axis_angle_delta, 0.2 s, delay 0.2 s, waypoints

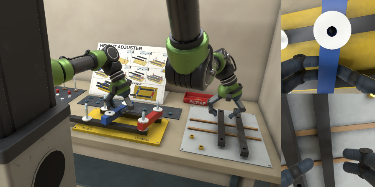R 587 -390 60, 0 9 -100, 1 100 9, 43, tips 0 -31 130, 12 30 130, -12 29 130. L 494 26 55, 2 8 -100, -27 -96 -9, 20, tips 0 18 128, 12 -18 130, -12 -18 130. Base. Camera -316 -300 496, 89 25 -38, 28 -96 2

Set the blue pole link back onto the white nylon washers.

right position: 0.0 0.0 0.0; rotation: -0.17 -0.82 -0.54 0.1; gripper: 4.3; thumb: 0.0 0.0 0.0; index: 0.0 -0.1 0.0; middle: 0.0 0.0 0.0
left position: -0.1 0.0 6.1; rotation: 0.17 0.28 0.94 0.2; gripper: 0.5; thumb: 0.0 -1.1 -0.6; index: 0.0 0.8 -0.4; middle: 0.0 0.9 -0.4
base: 0.0 0.0 0.0
